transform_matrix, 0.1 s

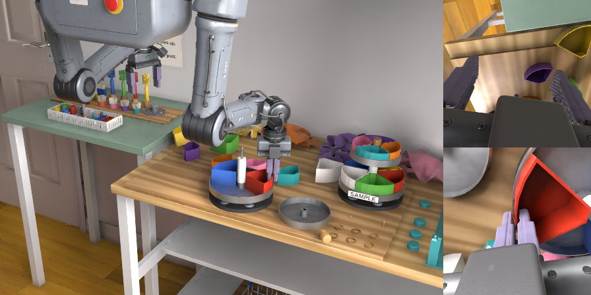R 353 -249 84, 0 0 -100, -44 90 0, 8. L 439 266 257, 0 0 -100, 95 -32 0, 94. Base. Camera -1008 -799 830, 81 43 -41, 47 -88 1
right matrix: -0.896 -0.445 0.001 0.353 -0.445 0.896 -0.001 -0.249 0.000 -0.002 -1.000 0.084; gripper: 0.008
left matrix: 0.318 0.948 -0.004 0.439 0.948 -0.318 0.000 0.266 -0.001 -0.004 -1.000 0.257; gripper: 0.094
base: 0.000 0.000 0.000

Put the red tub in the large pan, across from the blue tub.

right matrix: -0.896 -0.444 0.005 0.352 -0.444 0.896 -0.002 -0.249 -0.003 -0.003 -1.000 0.084; gripper: 0.027
left matrix: 0.318 0.948 -0.005 0.439 0.948 -0.318 0.000 0.266 -0.001 -0.004 -1.000 0.257
